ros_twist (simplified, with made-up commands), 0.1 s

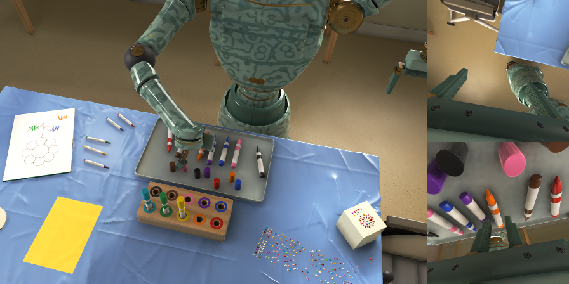R 480 -128 48, -53 2 -85, -4 -100 0, 27. L 363 440 304, 0 0 -100, 0 -100 0, 110. Base. Camera 1195 73 1046, -58 -13 -80, -23 97 1

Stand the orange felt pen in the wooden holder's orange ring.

right_twist: {linear: {x: 0.001, y: 0.000, z: -0.042}, angular: {x: 0.00, y: 0.00, z: 0.00}}
right_gripper: {position: 0.027}
left_twist: {linear: {x: 0.000, y: 0.000, z: 0.000}, angular: {x: 0.00, y: 0.00, z: 0.00}}
left_gripper: {position: 0.110}
cmd_vel: {linear: {x: 0.000, y: 0.000}, angular: {z: 0.00}}
